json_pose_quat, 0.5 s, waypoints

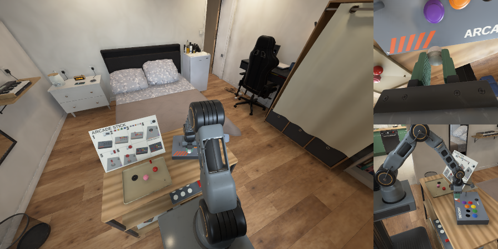R 484 -93 117, -1 0 -100, -38 -93 0, 23. Base. Camera 16 133 817, 68 -30 -67, -40 -92 0
{"arm": {"position": [0.484, -0.093, 0.117], "rotation": [0.001, -0.981, 0.192, 0.005], "gripper": 0.023}, "base": [0.000, 0.000, 0.000]}

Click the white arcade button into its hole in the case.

{"arm": {"position": [0.514, -0.199, 0.101], "gripper": 0.000}, "base": [0.000, 0.000, -0.001]}
